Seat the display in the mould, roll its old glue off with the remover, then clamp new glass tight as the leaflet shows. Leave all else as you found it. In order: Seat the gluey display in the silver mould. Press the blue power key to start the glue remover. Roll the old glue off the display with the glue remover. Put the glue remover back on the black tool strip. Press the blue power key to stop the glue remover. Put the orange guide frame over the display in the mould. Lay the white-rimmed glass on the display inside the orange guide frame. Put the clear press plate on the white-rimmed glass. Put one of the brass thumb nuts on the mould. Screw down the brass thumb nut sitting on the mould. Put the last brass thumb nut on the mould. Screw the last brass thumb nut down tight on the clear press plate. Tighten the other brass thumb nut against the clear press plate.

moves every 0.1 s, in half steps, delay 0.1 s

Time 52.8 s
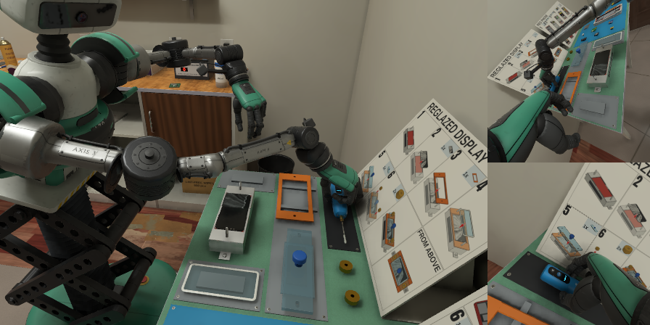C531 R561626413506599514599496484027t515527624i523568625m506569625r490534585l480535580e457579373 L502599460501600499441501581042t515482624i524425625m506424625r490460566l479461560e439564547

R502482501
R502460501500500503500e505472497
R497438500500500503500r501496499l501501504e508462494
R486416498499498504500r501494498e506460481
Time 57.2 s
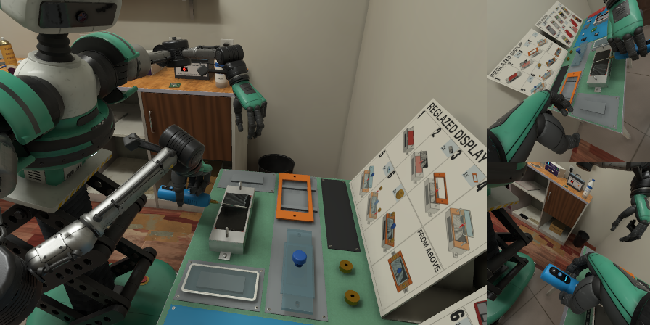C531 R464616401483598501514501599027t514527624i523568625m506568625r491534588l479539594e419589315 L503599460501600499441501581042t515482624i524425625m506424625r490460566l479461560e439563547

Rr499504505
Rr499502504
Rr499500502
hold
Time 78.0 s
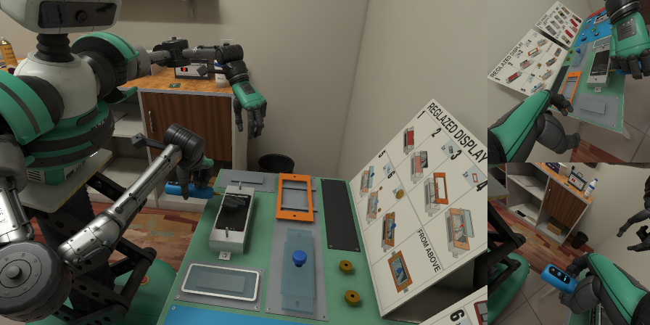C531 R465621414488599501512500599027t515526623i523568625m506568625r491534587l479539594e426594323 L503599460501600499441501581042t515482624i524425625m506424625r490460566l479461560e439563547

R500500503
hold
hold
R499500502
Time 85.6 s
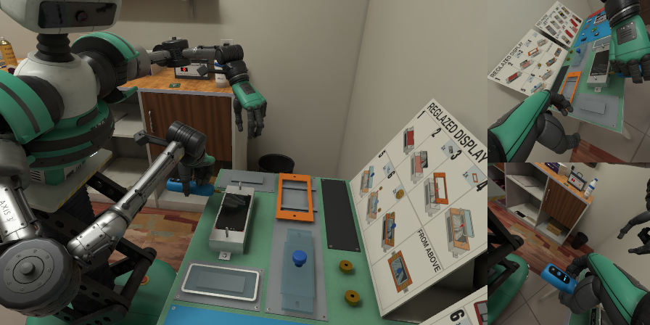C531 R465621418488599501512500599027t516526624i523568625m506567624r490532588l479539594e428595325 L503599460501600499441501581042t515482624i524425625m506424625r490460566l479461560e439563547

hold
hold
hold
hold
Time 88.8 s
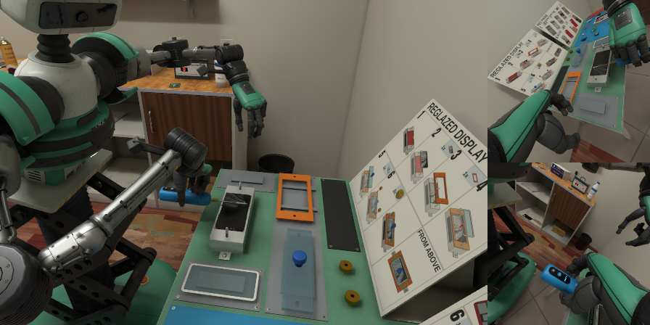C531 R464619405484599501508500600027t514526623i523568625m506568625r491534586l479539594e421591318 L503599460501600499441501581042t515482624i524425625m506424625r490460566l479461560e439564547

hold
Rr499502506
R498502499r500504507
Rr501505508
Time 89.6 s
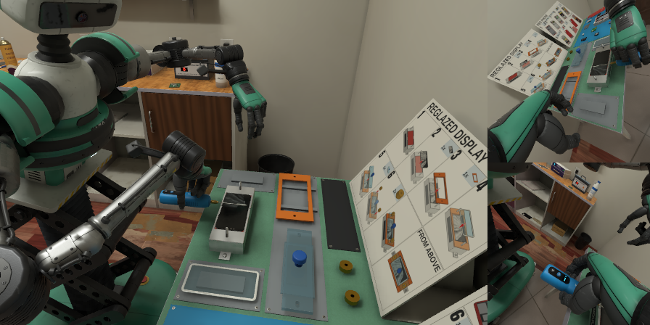C531 R464620405485599501509500600027t515526623i523568625m506568624r492533586l479539594e421591317 L503599460501600499441501581042t515482624i524425625m506424625r490460566l479461560e439564547

hold
hold
hold
hold
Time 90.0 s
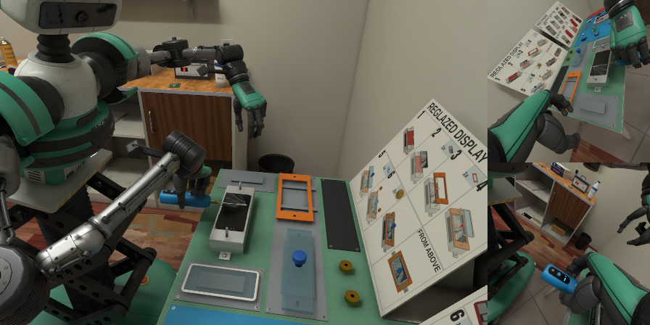C531 R464620405485599501509500600027t515526623i523568625m506568624r492533586l479539594e421591318 L503599460501600499441501581042t515482624i524425625m506424625r490460566l479461560e439564547

hold
hold
hold
hold
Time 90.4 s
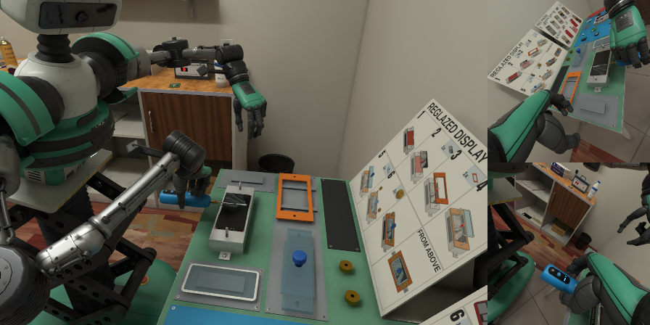C531 R464620405485599501509500600027t515526623i523568625m506568624r492533586l479539594e421591318 L503599460501600499441501581042t515482624i524425625m506424625r490460566l479461560e439564547

hold
hold
hold
hold
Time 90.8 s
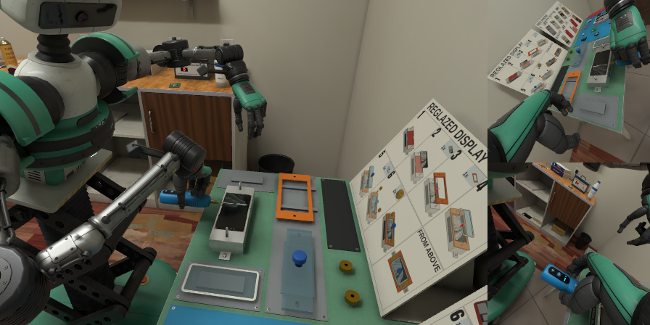C531 R464620405485599501509500600027t515526623i523568625m506568624r492533586l479539594e421591318 L503599460501600499441501581042t515482624i524425625m506424625r490460566l479461560e439564547

hold
hold
R500502497
R500502494
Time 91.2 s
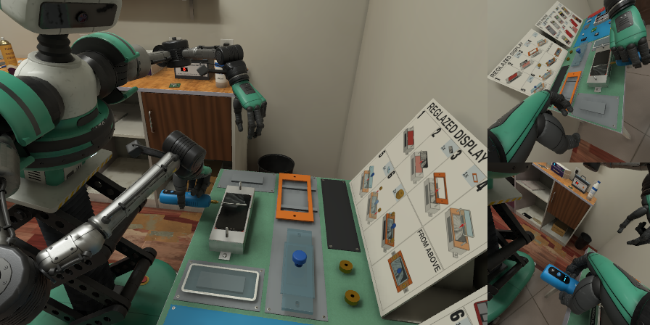C531 R464620405485599501509500600027t515526623i523568625m506568624r492533586l479539594e420591317 L503599460501600499441501581042t515482624i524425625m506424625r490460566l479461560e439564547

R499500492
R498500493
R498500496
R498502499
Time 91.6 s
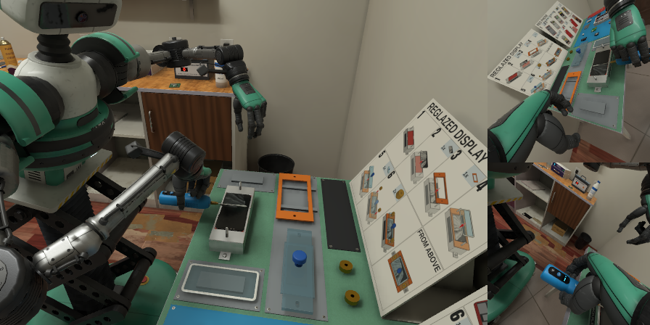C531 R463620403485599501509500600027t515526623i523568625m506568624r492533586l479539594e419591317 L503599460501600499441501581042t515482624i524425625m506424625r490460566l479461560e439564547

hold
hold
R500500500
hold
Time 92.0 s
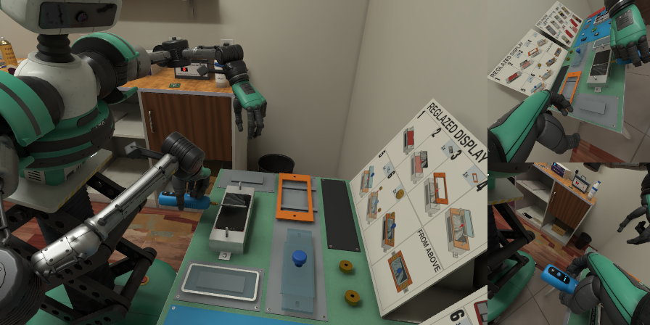C531 R463620403485599501509500600027t515526623i523568625m506568624r492533586l479539594e419591317 L503599460501600499441501581042t515482624i524425625m506424625r490460566l479461560e439564547

hold
hold
hold
hold
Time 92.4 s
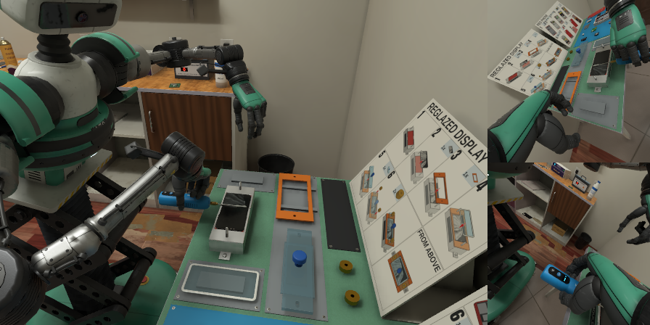C531 R463620403485599501509500600027t515526623i523568625m506568624r492533586l479539594e419591317 L503599460501600499441501581042t515482624i524425625m506424625r490460566l479461560e439564547

hold
hold
hold
hold
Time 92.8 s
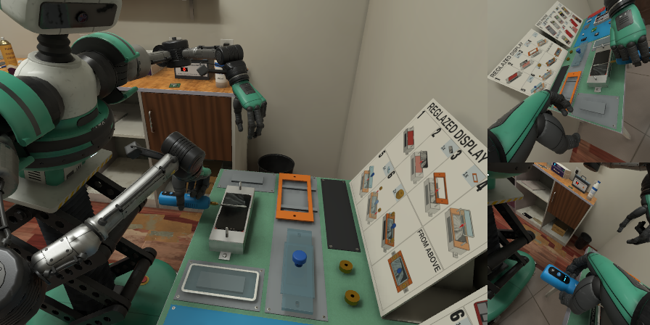C531 R463620403485599501509500600027t515526623i523568625m506568624r492533586l479539594e419591317 L503599460501600499441501581042t515482624i524425625m506424625r490460566l479461560e439564547

hold
hold
hold
hold
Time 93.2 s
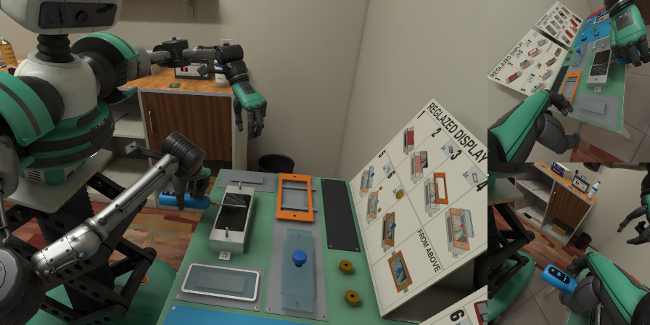C531 R463620403485599501509500600027t515526623i523568625m506568624r492533586l479539594e419591317 L503599460501600499441501581042t515482624i524425625m506424625r490460566l479461560e439564547

hold
hold
hold
hold
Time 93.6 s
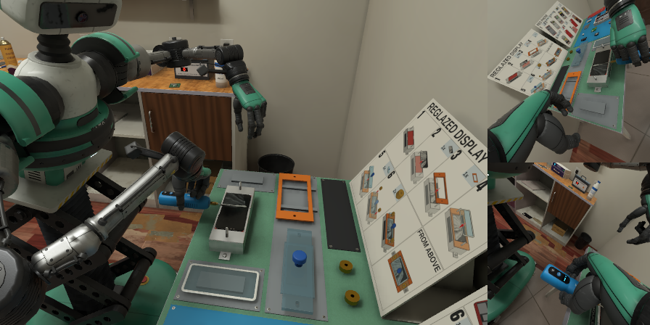C531 R463620403485599501509500600027t515526623i523568625m506568624r492533586l479539594e419591317 L503599460501600499441501581042t515482624i524425625m506424625r490460566l479461560e439564547

hold
hold
R500502503
R500502503502500504500
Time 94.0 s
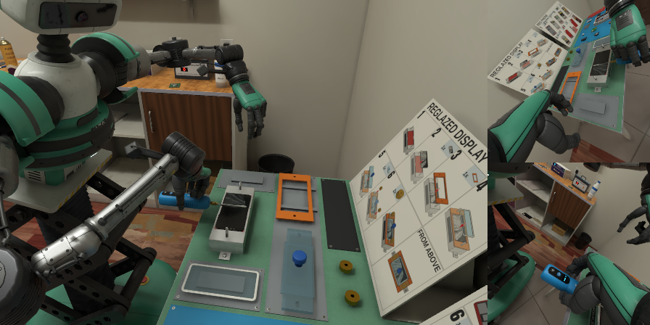C531 R463620403485599501509500600027t515526623i523568625m506568624r492533586l479539594e420591317 L503599460501600499441501581042t515482624i524425625m506424625r490460566l479461560e439564547

hold
R499500502
hold
R499502504
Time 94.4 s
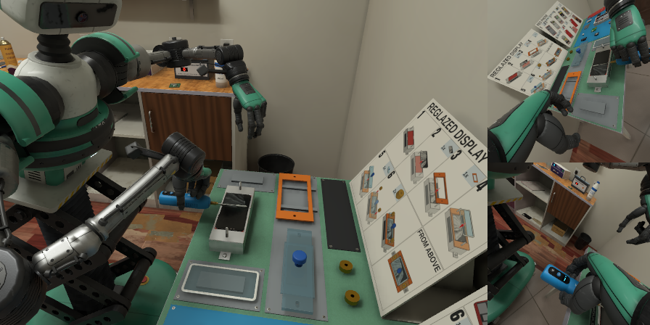C531 R463620404485599502509500600027t515526623i523568625m506568624r492533586l479539594e420591317 L503599460501600499441501581042t515482624i524425625m506424625r490460566l479461560e439564547

hold
R500502503
hold
R500500503
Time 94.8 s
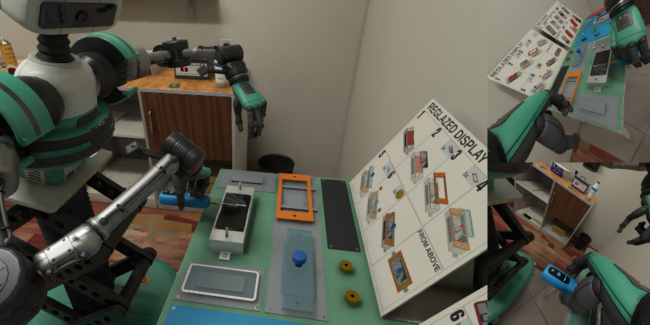C531 R463620404485599502509500600027t515526623i523568625m506568624r492533586l479539594e420591317 L503599460501600499441501581042t515482624i524425625m506424625r490460566l479461560e439564547

hold
R500502503
hold
R500502503
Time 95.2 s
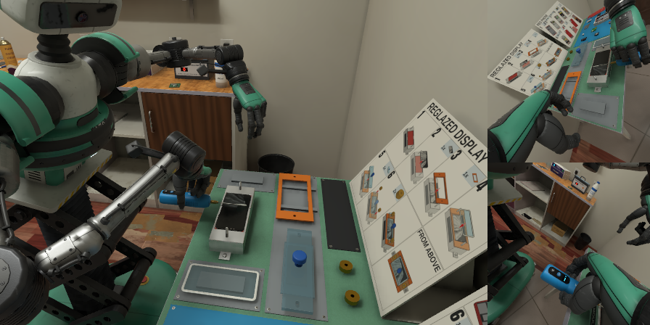C531 R463620405485599502509500600027t515526623i523568625m506568624r492533586l479539594e420592317 L503599460501600499441501581042t515482624i524425625m506424625r490460566l479461560e439564547

hold
R500500503
hold
hold
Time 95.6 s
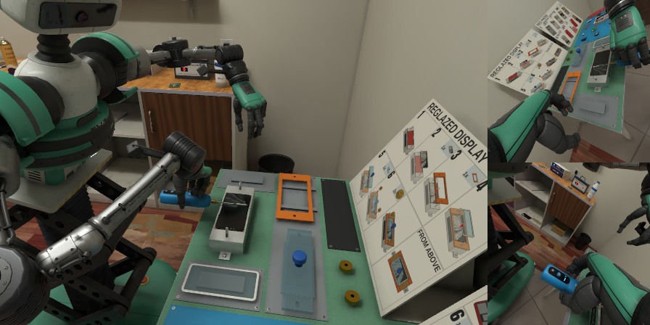C531 R464620405485599502509500600027t515526623i523568625m506568624r492533586l479539594e421592318 L503599460501600499441501581042t515482624i524425625m506424625r490460566l479461560e439564547

R500502503
hold
R500502503
hold
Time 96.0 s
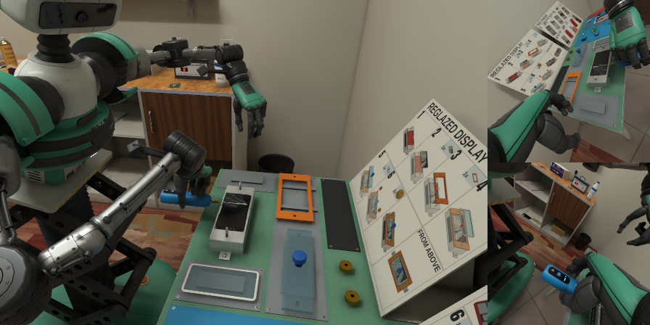C531 R464620406485599501509500600027t515526623i523568625m506568624r492533586l479539594e421592318 L503599460501600499441501581042t515482624i524425625m506424625r490460566l479461560e439564547

R499500504
hold
hold
R499502502
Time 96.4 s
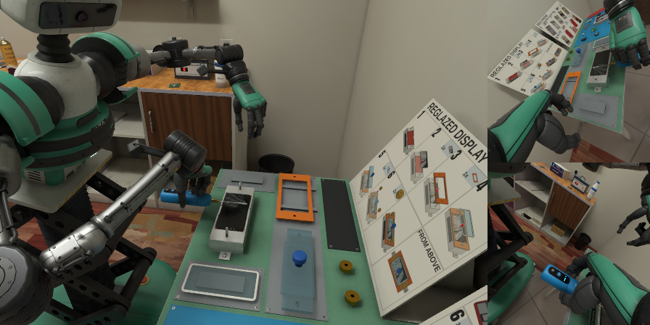C531 R464620406485599501509500600027t515526623i523568625m506568624r492533586l479539594e421592318 L503599460501600499441501581042t515482624i524425625m506424625r490460566l479461560e439564547

R500502503
hold
R500502503
hold
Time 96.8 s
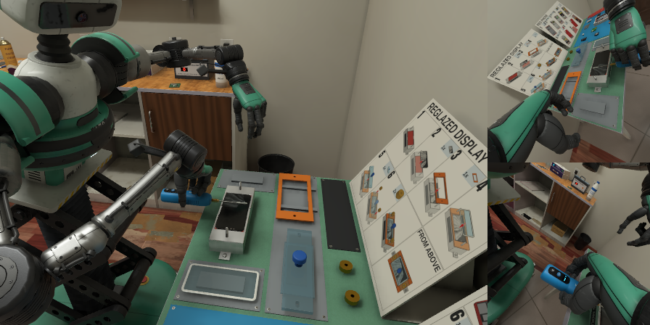C531 R464620407485599502509500600027t515526623i523568625m506568624r492533586l479539594e422592319 L503599460501600499441501581042t515482624i524425625m506424625r490460566l479461560e439564547

R500502503
hold
R500500503
hold
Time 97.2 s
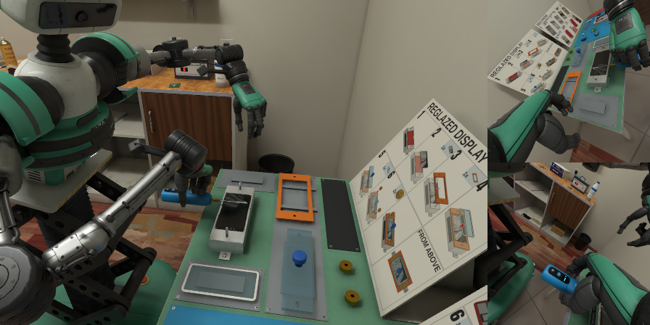C531 R464620407485599502509500600027t515526624i523568625m506568624r492533586l479539594e422592319 L503599460501600499441501581042t515482624i524425625m506424625r490460566l479461560e439564547

hold
R500502503
hold
R500502503
